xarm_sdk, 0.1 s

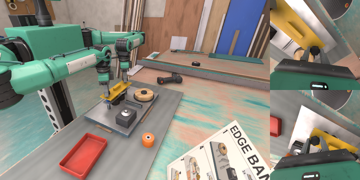R 472 -35 949, 1 1 -100, -60 80 0, 34. L 473 145 949, 0 1 -100, -60 80 0, 34. Base. Camera 891 -486 1317, -41 75 -51, 88 48 -1
right.set_servo_cartesian([472.4, -34.9, 948.7, 179.9, 0.4, -143.4])
right.set_gripper_position(263)
left.set_servo_cartesian([473.3, 145.0, 949.4, 179.8, 0.3, -143.4])
left.set_gripper_position(263)
base.move(0.0, 0.0, 0.0)

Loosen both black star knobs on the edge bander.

right.set_servo_cartesian([472.1, -34.8, 948.7, 180.4, 0.0, -112.9])
right.set_gripper_position(0)
left.set_servo_cartesian([472.5, 145.1, 949.5, 180.2, 0.3, -112.9])
left.set_gripper_position(0)
base.move(0.0, 0.1, 0.0)
